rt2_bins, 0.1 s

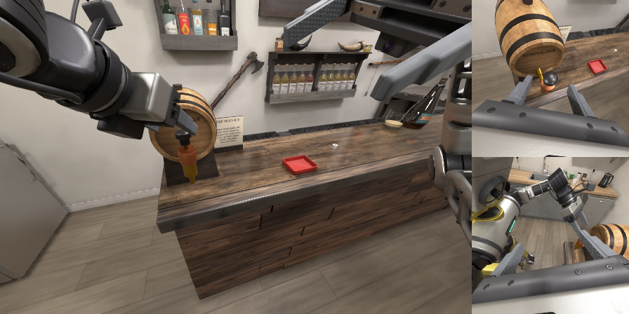R 271 -166 354, 2 89 -45, 94 14 32, 110. L 422 9 240, 66 -38 -65, -50 -87 0, 70. Base. Head -17 33. Camera 125 -26 350, 80 -24 -54, -29 -96 0

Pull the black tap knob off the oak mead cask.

0 128 128 128 128 128 128 0 134 125 121 128 128 128 120 128 128 128 128 128
